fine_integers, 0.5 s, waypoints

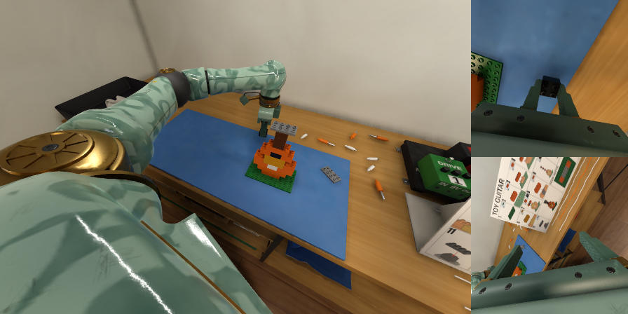R 386 -378 298, 64 19 -75, -36 -78 -51, 110. L 580 342 60, 1 0 -100, 86 51 1, 31. Base. Head 47 49. Camera 164 57 467, 44 48 -76, 74 -68 0
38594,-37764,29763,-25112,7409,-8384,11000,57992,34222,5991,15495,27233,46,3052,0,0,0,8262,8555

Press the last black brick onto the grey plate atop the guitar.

38546,-37771,29774,-25109,7406,-8390,11000,51982,26679,21707,16806,26437,-12,0,-5,-2,0,8258,8556
